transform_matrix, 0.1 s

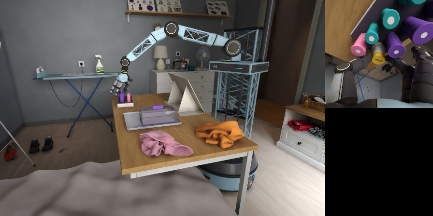R 705 -675 857, 7 -24 -97, 97 26 1, 36, tips 0 -31 175, 30 95 176, 0 28 177, -30 102 174. Base. Camera 1487 837 1223, -61 -73 -30, -77 64 0
matrix: -0.246 0.967 0.070 0.705 0.936 0.256 -0.244 -0.675 -0.254 0.006 -0.967 0.857; gripper: 0.036; thumb: 0.000 -0.031 0.175; index: 0.030 0.095 0.176; middle: 0.000 0.028 0.177; ring: -0.030 0.102 0.174
base: 0.000 0.000 0.000

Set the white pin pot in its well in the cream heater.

matrix: -0.246 0.967 0.071 0.705 0.936 0.255 -0.244 -0.676 -0.254 0.006 -0.967 0.856; gripper: 0.042; thumb: 0.000 -0.035 0.175; index: 0.030 0.100 0.173; middle: 0.000 0.032 0.177; ring: -0.030 0.106 0.172
